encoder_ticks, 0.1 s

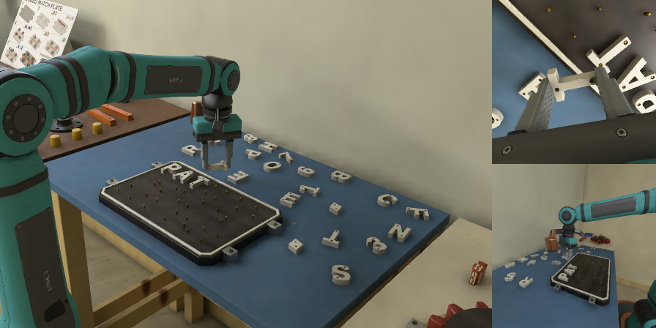R joints 13 -7 110 0 76 -49, 566 -113 70, 1 0 -100, -60 80 0, 47. Camera -516 -557 652, 85 29 -44, 34 -94 4
2193,1965,3304,2051,2917,1486,47

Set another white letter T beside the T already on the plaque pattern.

2214,1923,3350,2045,2916,1194,37
